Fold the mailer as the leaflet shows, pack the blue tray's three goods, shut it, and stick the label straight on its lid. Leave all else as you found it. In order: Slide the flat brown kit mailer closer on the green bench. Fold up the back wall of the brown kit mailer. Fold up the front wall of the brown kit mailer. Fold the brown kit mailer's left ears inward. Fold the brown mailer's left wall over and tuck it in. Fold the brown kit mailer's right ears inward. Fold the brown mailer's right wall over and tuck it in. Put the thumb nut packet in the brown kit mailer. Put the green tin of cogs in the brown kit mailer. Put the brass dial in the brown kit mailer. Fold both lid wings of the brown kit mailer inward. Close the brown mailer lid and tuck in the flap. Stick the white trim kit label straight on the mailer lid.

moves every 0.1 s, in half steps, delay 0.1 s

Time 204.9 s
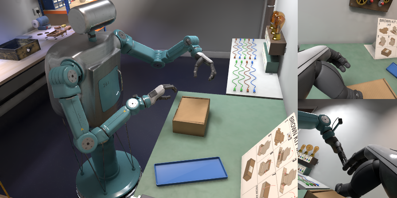C531 R516669532575547547554416498034t515523624i521571625m504571625e412685465 L559652541470565431405486528060t515491625i521416626m504415626e503657620

Re481496530
R502502500
hold
hold
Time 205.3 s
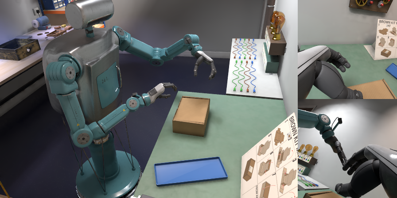C531 R517668531575547546555416497034t515523624i521571625m504571625e408683472 L560651541470566431405486528060t515491625i521416626m504415626e501654620

hold
R488504470494514503500t500501500i500498500m500499500 Lt500495500i500505500m500506500
R476508439489528506500t501510498i499493499m500497499 Lt500489500i500511500m500511500
R470508428485534507500t500501500i500498500m500498500 Lt500489500i500511500m500511500
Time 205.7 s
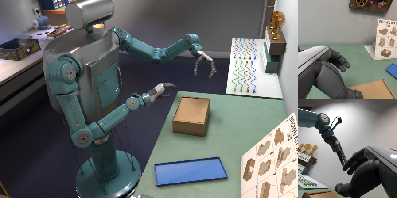C531 R516668529576549542555417496033t515523624i521571625m504571625e406683473 L560651541470566431405486528058t515490625i521417626m504417626e501654620

R470508428485536507500t500505499i500496499m500498499 Lt501490499i500506499m500503499
R472508428485536509500t501517495i500488496m500493498e450502517 Lt500500499i500502500m500502500
R474508427485536509500t500501500i500499500m500499500 Lt500498499i500503499m500502499
R474510427483536507500t500508498i500495499m500497500 Lt501485497i499512498m500507499
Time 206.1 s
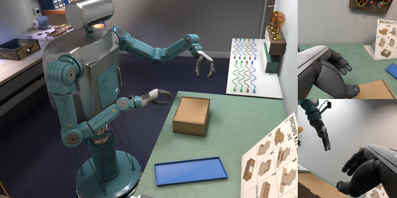C531 R510670513581556517558419491018t516532622i521563624m504567624e394684476 L559651541470565431405486528037t515478624i521427625m504426625e501654620

R474510427483536507500t499490503i500507502m500502501e462498523 Lt500500501i500500501m500501500
R474510427485536509500e474496505 L500500500t500495500i500502500m500502500
R474510427485534509500m500502501e480496500 Lt499507502i500494501m500498501
R474510427485534507500e479498510
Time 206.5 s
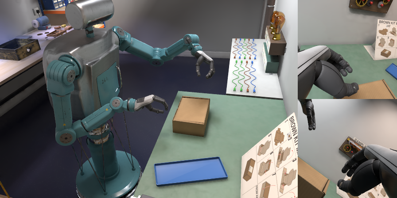C531 R504673496578562490560421484021t515530624i521565625m504566625e387683479 L559651541470565431405486528029t515474624i521431625m504429625e501654620

R474510427485536507500e481498518 Lt500505500
R474510427487532507500 Lm500499500
R471508422489528504500
R465508413492516500500e461488485
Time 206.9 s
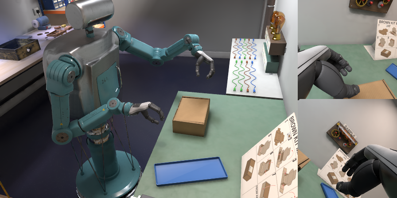C531 R498675480569563465559423478025t515527624i521567625m504567625e382683480 L559651541470565431405486528035t515478624i521428626m504428625e501654620

R460506406495506497500e445478457
R457506402497502494500e442470442
R457506400497500493500e442464442
R459504400497500493500e444462451
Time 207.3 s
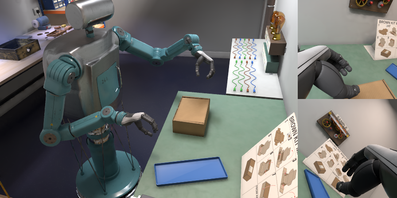C531 R489676460567561458556421477025t515527624i521567625m504567625e372678473 L559651541470565431405486528036t515479624i521428626m504428625e501654620

R459504400497500493500e449462465
R457506400497502493500e456466480
R457508402497502493500e462474495
R457506402497502493500e472484505
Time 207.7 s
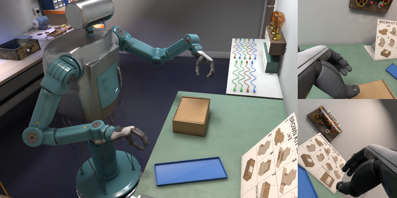C531 R480677438571556457552417479025t515527624i521567625m504567625e360670464 L559651541470565431405486528036t515479624i521428626m504428625e501654620

R457506400497502493500e480486500
R457508400e480472469
R457510400499500494500e479446429
R459512400
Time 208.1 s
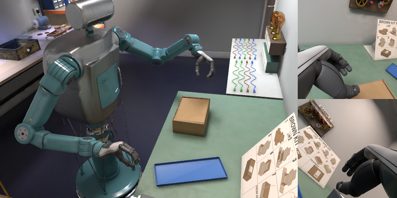C531 R470679415573551455548414481025t515527624i521567625m504567625e354662457 L559651541470565431405486528036t515479624i521428626m504428625e501654620

R461514401
R461516401
R462514407
R477508441
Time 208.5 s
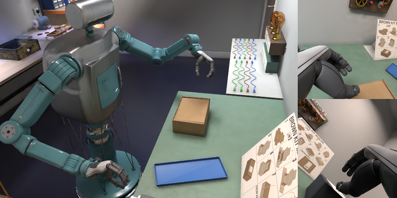C531 R461681393574549455546413482025t515527624i521567625m504567625e354647440 L559651541470565431405486528036t515479624i521428626m504428625e501654620

R492504479
hold
hold
hold
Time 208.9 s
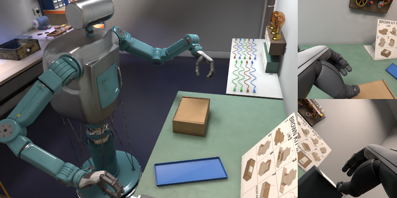C531 R459682388574549455546413481025t515527624i521567625m504567625e354646438 L559651541470566431405486528036t515479624i521428626m504428625e501654620

hold
hold
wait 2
R517510491
R531522482
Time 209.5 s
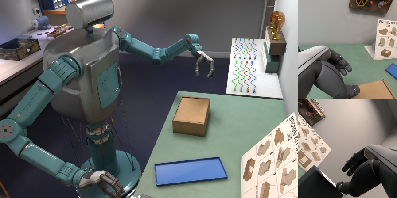C531 R459682389574550455546413481025t515527624i521567625m504567625e354646438 L559651541470566431405486528036t515479624i521428626m504428625e501654620

R540526474 L500500498
R536524477
R522514486
R507504497
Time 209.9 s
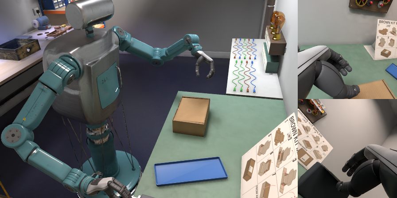C531 R467687384574549455546413481025t515527624i521567625m504567625e362650435 L559651541470566431405486528036t515479624i521428626m504428625e501654620

hold
hold
hold
R500502500t500505500i500496500m500495500
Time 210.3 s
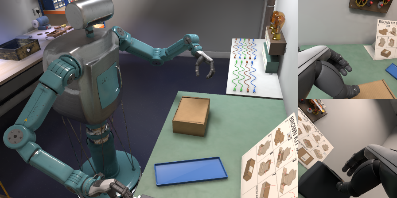C531 R468688384574550455546413481025t515527624i521567625m504567625e363651435 L559651541470566431405486528036t515479624i521428626m504428625e501654620

R502502498
Rt500505500i500496500m500495500
R502502498t500504500i500496500m500495500
R502502500t500504500i500496500m500495500
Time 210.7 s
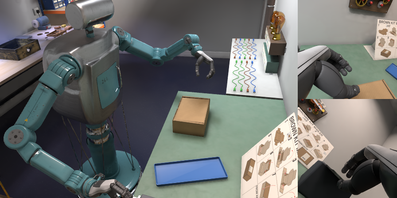C531 R468688383574550455546413481015t515532624i521563625m504562625e364651435 L559651541470566431405486528036t515479624i521428626m504428625e501654620

R504502499t500504500i500496500m500495500
Rt500504500i500496500m500495500
R502500500t500504500i500496500m500495500
Rt500504500i500496500m500495500
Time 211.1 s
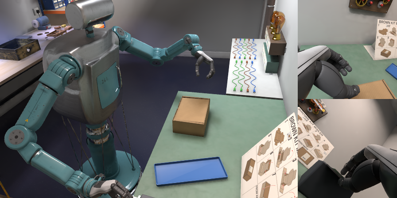C531 R468688383574550455546413481005t515537624i521558625m504555626e365651435 L559651541470566431405486528036t515479624i521428626m504428625e501654620

R502498500t500504500i500496500m500496500
Rt499500500i500495500m500499499
R502496498t500502499i500499500m500498499
R502490498t501507497i500498498m500497498
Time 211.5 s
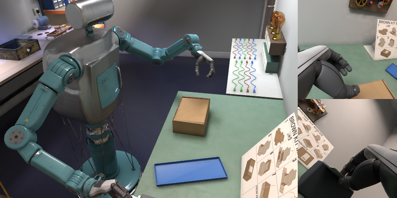C531 R468688383574550455546413481000t515538625i521553626m504553626e364651435 L559651541470566431405486528036t515479624i521428626m504428625e501654620

R500484500t501512496i499495497m500495498
R498474500t501513496i499494497m501495498e488494502
R496464501500500498500e484492503
R496454503497500494500i500494498m501495498e484488503
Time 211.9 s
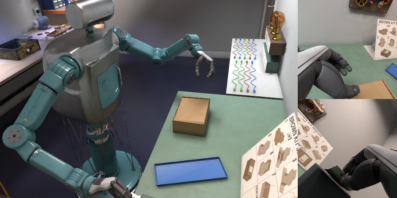C531 R468683383574550455546413481000t515542624i521553624m504552625e363650434 L559651541470566431405486528036t515479624i521428626m504428625e501654620

R496446503496500491500t501510496e484486503
R494434501496500489500i500493497e480486504
R494430501496500491500m500495497e480486504
R496454503497498494500e486490503
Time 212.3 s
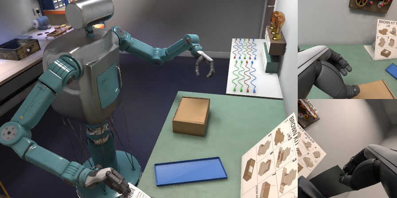C531 R467671383577543454541410483000t516542624i521553624m505552626e359648435 L559651541470566431405486528036t515479624i521428626m504428625e501654620

R498482502e496496501
R500498500500500498500
hold
hold
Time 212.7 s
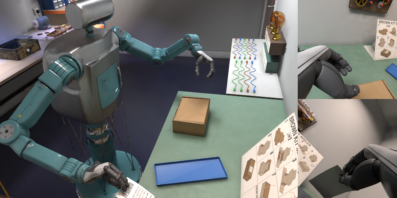C531 R467667383578542454539409484000t516542624i521553624m504551625e358646436 L559651541470566431405486528036t515479624i521428626m504428625e501654620

R535496526496496501500 L500508500507510493500
R571492552492492501500 L500516498515520485500
R585492563493490503500 L502520498519524480500
R583492564493490503500 L500520498516524479500
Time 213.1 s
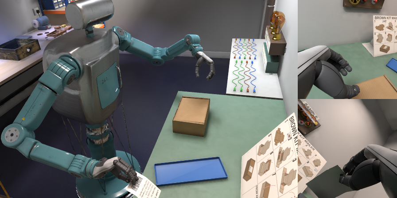C531 R477666390579541455540409489000t516542624i521553624m504551625e361651436 L559653541469572439407490536036t515479624i521428626m504428625e502653620

R583492566491490504500e558566528 L498520498517524481500
R582492566493490503500e564570539 L500518498517524481500
R565494563494494503500e557568554 L500518500515522483500
R544496563496496501500e548566570 L500516500514518485500
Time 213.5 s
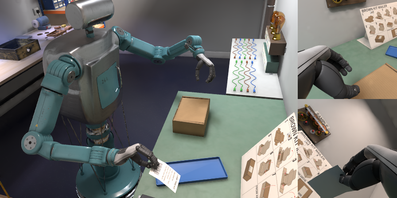C531 R494664404581540458543410496000t516542624i521553624m504551625e374664442 L559658541470583453414498551036t515479624i521428626m504428625e504651619

R535496567e531540547 L498514498514518485500
R533496579e514506501 L500516498513520483500
R533500591e509492482 L499520496515522483500
R531504600500498502500e517502495 L497520496517524481500
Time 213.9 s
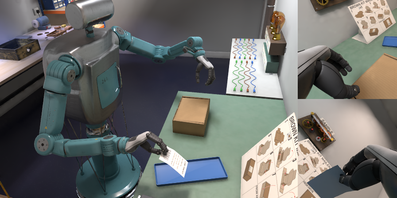C531 R502663419582540458543410498000t516542624i521553624m504551625e381673450 L559662541475591466422502563036t515479624i521428626m504428625e505649618

R533502602e529516513 L497520496519526480500
R533500602e536524528 L498520498519524480500
R533500602e540526537 L498522498517524481500
R533500602e543528545 L498522498517524481500
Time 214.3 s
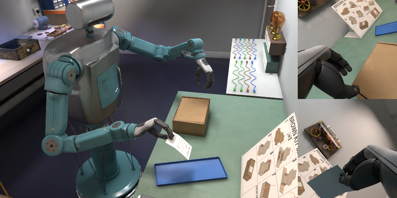C531 R510664443582540459543410498000t516542624i521553624m504551625e389677454 L559667541485598484437503578036t515479624i521428626m504428625e506648617

R533500602e544528553 L498522498517526481500
R533500602e546526559 L497522496517526481500
R533500602e545522565 L496520499517522481500
R533500602e546516563 L496512499510514488500
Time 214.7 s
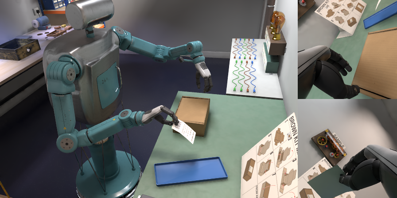C531 R516664463582540459543410498000t516542624i521553624m504551625e396681463 L559671541496600497451501587036t515479624i521428626m504428625e507647616

R533500602e554508541
R533500602e564498517
R533502600e565496522
R533502600500500500500e558498548 L500500500500500500500
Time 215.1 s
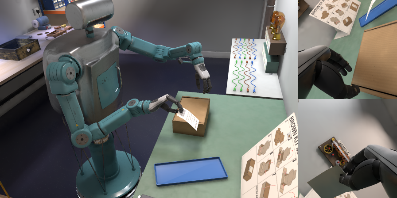C531 R524664484582540459543410498000t516542624i521553624m504551625e408683472 L559672541500600500455500589036t515479624i521428626m504428625e507647616

R533500600e551498566
R531502592e545494565
R528504582e545490546
R522506573e549484523
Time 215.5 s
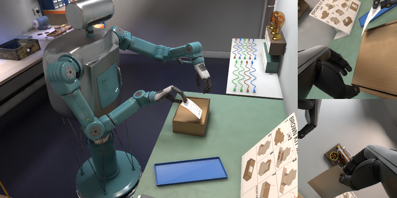C531 R531665506582540458543410498000t516542624i521553624m504551625e421682487 L559672541500600500455500589036t515479624i521428626m504428625e507647616

R521508567e553480510
R520510563e555478510
R519510558e551478513
R513506536e532484508
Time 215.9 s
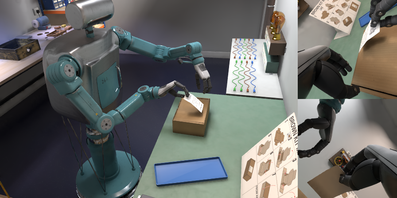C531 R535666519582540458543410498000t516542624i521553624m504551625e430678489 L559672541500600500455500589036t515479624i521428626m504428625e507647616

hold
hold
hold
hold
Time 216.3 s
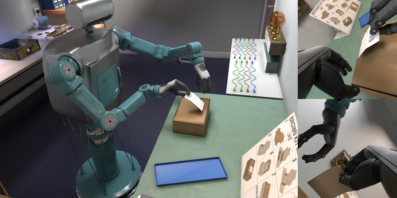C531 R536666522582540459543410498000t516542624i521553624m504551625e434676490 L559672541500600500455500589036t515479624i521428626m504428625e507647616

R500508502
R503514504e509496496
R503516504e513492493
R504516501e513492493
R502514502502500500500e511494494
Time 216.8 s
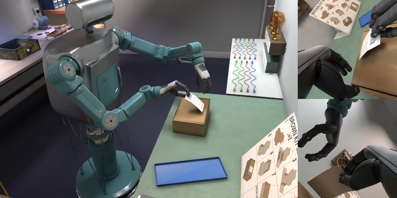C531 R537669522582540459543410498000t516542624i521553624m504551625e436676489 L559672541500600500455500589036t515479624i521428626m504428625e507647616

R500516502e511496494
R500518500e509496494
R496520501e507496495 L497502494
R492520501e505498495 L480512461
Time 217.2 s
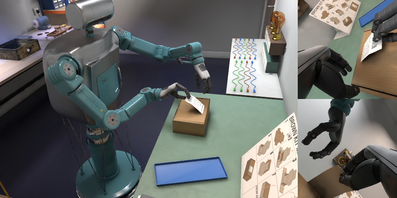C531 R537672522582540459543410497000t516542624i521553624m504551625e438675488 L559672541500600500455500589036t515479624i521428626m504428625e507647616

R490518502e503498495 L464522425
R491518504e503498495 L460528414
R491518504e504498497 L463528421
R489520504t500509497i499494498e504500497 L469528434
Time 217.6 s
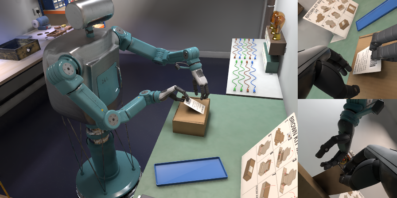C531 R535676523582540459543410497000t516542624i521553624m504551625e438674486 L553676529500600500455500589036t515479624i521428626m504428625e507650608

R488518502e504498497 L476526446
R491518504e504498497 L484526466
R493518503e504498499 L493524487
R496512503e502500500 L500522500
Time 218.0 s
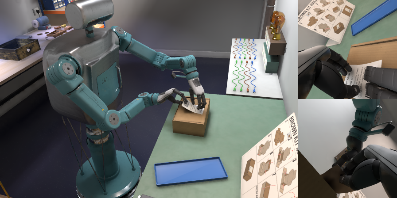C531 R533680524582540459543410497000t516541624i521553625m504551625e439674485 L547682517500600500455500589036t515479624i521428626m504428625e505653601

R498504500e502500500 L500518502
L500518502t500500501
L500520502t499500501
L500526502
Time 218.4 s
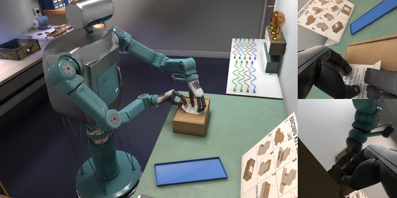C531 R532683524582540459543410497000t516540624i521552625m504551625e439673485 L547685517500600500455500589036t516479624i521428625m504428625e505654600

Rt500512496m500496498 L500532502
L499532504i501499500
Lt498498500i501498500m500498501
Lt498497500
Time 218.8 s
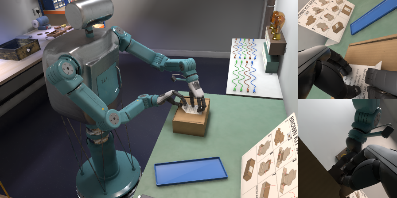C531 R532683524582540459543410497000t516539625i521552624m504551625e439673485 L547685517500600499455501589037t516480625i521429625m504429625e505654600

Rt499514495
Li500498501m500497501
R500492502t500507498i500498499m500498499 Lt498496500
R500488502t500499500i500499500m500499500e507496497
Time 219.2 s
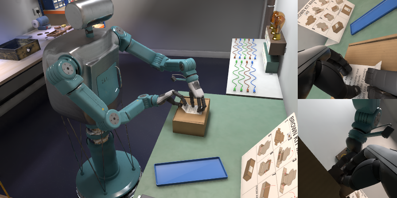C531 R532683524582541459543410497000t516539625i521552624m504551625e439673485 L547685517500600499455501589037t516480625i521429625m504429625e505655600

R500486502t500499500i500501500m500501500e511492494 Lt497496499i500497500
R498488502t500500499i500502500m500502500e511492494
R496490503t500501499i500504500m500504500e507496495 Lt497496499m501497501
R491492504t499502499i500504500m500504500e499502496 Li500497501
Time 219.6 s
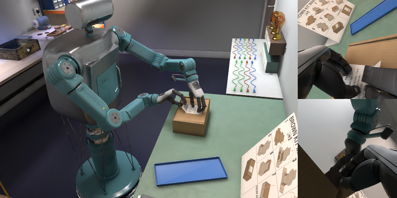C531 R532681524582540459543410497004t516533626i521553624m504552625e441672484 L547685517500600499455501589037t516480624i521428625m504428625e504655600

R485496507t498500498i500508500m500509500e493504497 Lt498496500i500498501
R481496508500500500500i500506501e492506500 Lt499493499i500502500m500501500
R479494510t497504497i500505501m500506500e492506500 Lt500488498i500505499m500502500
R476494511t496507497 Lt500487498i500506499m500503500
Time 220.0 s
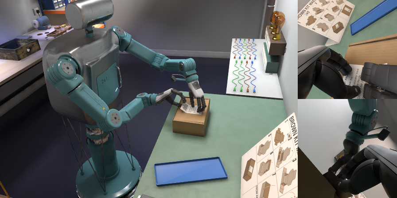C531 R530680524582540458543410497019t518526626i521560625m504560625e441672483 L547685517500600499455501589036t516480624i521429625m505428625e504655600

R472494513t496508497 Lt500490498
R464494515t496509497 Lt499497500i499499501m500499501
R466494514 Lt499502501i500495501m499496501
R478494512t497510497 Lt498504502i500493502m499495502
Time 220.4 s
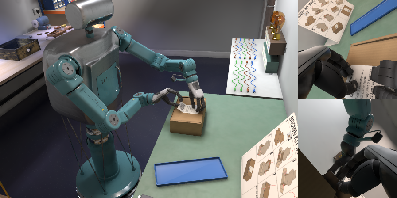C531 R525680525582540458543410497020t516526625i521562625m504562625e438674483 L547685517500600499455501589019t518470622i521438623m505434623e504655600

Rt497510497 Lt497504502i500493502
Rt498511497 Lt496505502i500493502
Rt499509497
Rt501499501 Lt496506501m500497501
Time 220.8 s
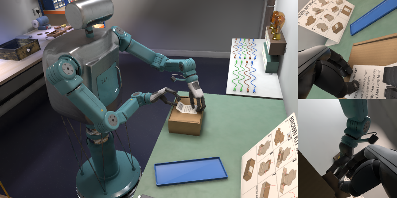C531 R522679527582540459542409497011t513536622i521562625m504562625e437675483 L547685517500600499455501589022t519470623i521435624m504432624e504655600

R504504497t502495502 Lt496507501m500497501
R506504497t502495502 Li500493501
R507506497
hold
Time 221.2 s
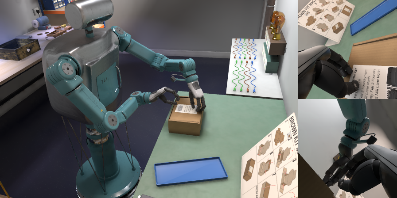C531 R522679527582540459543410497015t515532624i521562625m504562625e437675483 L547685517500600498455502589022t519470623i521435624m504432624e504655600

Lt496507502i500494502
hold
hold
R501502496500500502500 L501526506t496504501i500497501m500500501
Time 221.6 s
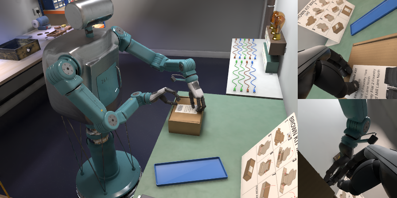C531 R523680527582540459543410497016t515531624i521562625m504562625e437675483 L547685517500600498455502589023t519471623i521434624m504431624e504655600

R495496474506500509500 L501506506t497498500i500501501m500502501
R489492451512502518500 L503486507504502501500t498488497i500507499m500506499
R491492441512502522500e484500446 L507482507502514500500t501478493i500514496m500509498
R497496440512502522500e488496447 L509486504500528498500t499506502i500497501m500499501
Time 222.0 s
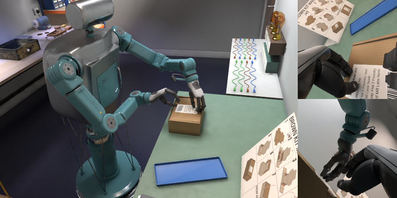C531 R522679522579547460549413493016t515531624i521562625m504562625e435676478 L547684517500600500455500589018t516468623i521436624m504433624e505654601

R507502440512502520500e491494453 L509496504500534500500
R507504460 L507500503500524500500
hold
R500500500500500500500
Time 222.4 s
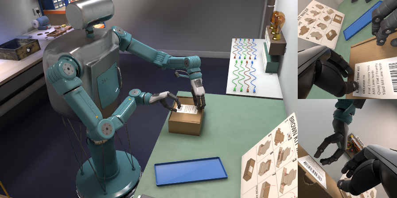C531 R522679510571560464560421486016t515531624i521562625m504562625e433675469 L549682518500600500474500596023t515472624i521434625m504433625e507651600

hold
hold
R502502487503500504500 L502502502500506500500
R505502475506502509500 L506504501500516502500
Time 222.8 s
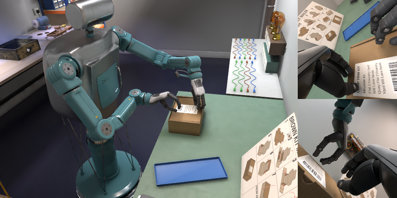C531 R522679510571560464560421486016t515531624i521562625m504562625e433675469 L549682518501600500475500597025t515473624i521433625m504433625e507651600

R510504457509502515500 L509504502500526502500
R513508449509502517500 L509502504500532500500
R509516464506500511500 L511502504500534500500
R504522487 L509504502500534500500
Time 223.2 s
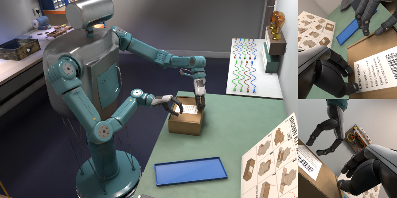C531 R524682501564570467568429481016t515531624i521562625m504562625e432674463 L551683519500600500497500600025t515473624i521433625m504433625e509648597

R500526498 L507516503500522500500
R500524500 L498526502
R500518500t500498501 L479522506
Rt500495502 L457520512
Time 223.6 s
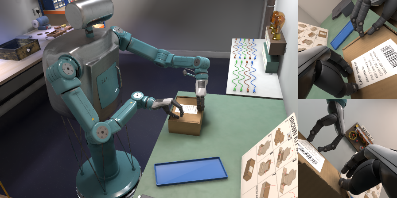C531 R523685501564569468567429481010t515537622i521562625m504562625e430674463 L550685519501600499507501600025t512473624i521433625m504433625e509648596

Rt501492502 L446520516
R502510498t501490503 L442520519t505502500i501499500
Rt501489503 L438520518
Rt502487503 L436520516t503502501
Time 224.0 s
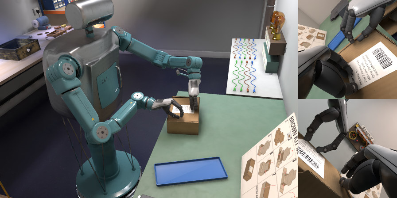C531 R523685501564569468567429481009t514538622i521562625m504562625e430674463 L542685522502600499506501600025t515473624i521433625m503433625e507651602

Rt502486504 L436520516t501502501m502500500
Rt503485504 L437520512m502499500
Rt503484504 L449520489t496504501
Rt504483503 L465520466t494504501i500500501
